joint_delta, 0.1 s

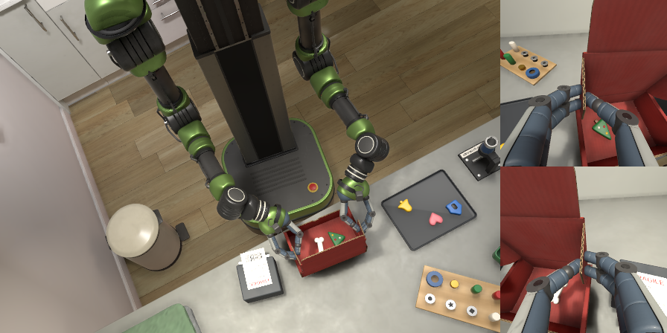R joints -13 -5 103 53 -58 52, 578 -27 987, 79 22 -57, 27 -96 0, 0, tips 0 -8 144, 12 7 146, -12 6 145. L joints 9 -9 107 59 -70 43, 568 175 987, 81 -13 -57, -15 -99 0, 0, tips 0 6 144, 12 -9 146, -12 -8 145. Torso joints 742. Base. Camera 905 1 2394, -41 -5 -91, 28 94 -17

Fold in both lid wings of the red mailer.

R483481497515541472501t500514493i500483491m500493497 L489478497520535465500t500484492i500518491m500509497 B500500500
